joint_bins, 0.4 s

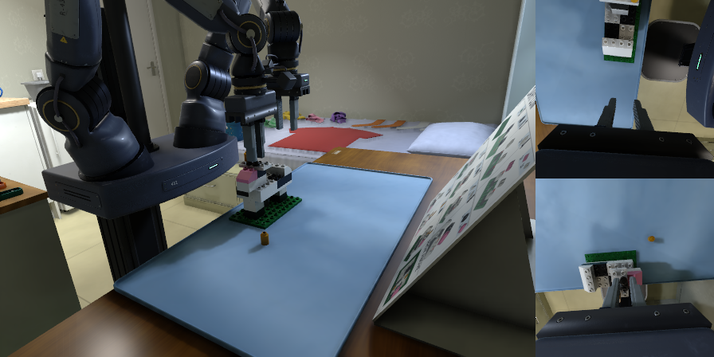R joints -28 33 2 107 -24 52 46, 397 -41 153, 0 0 -100, 1 -100 0, 17. L joints -3 18 17 119 -30 54 -50, 362 146 173, 0 0 -100, -100 0 0, 30. Torso joints 472. Base. Camera 801 -587 346, -53 77 -34, 83 55 -7

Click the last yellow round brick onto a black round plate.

143 125 130 120 127 135 98 67 128 128 128 128 128 128 128 71 128 128 128 128
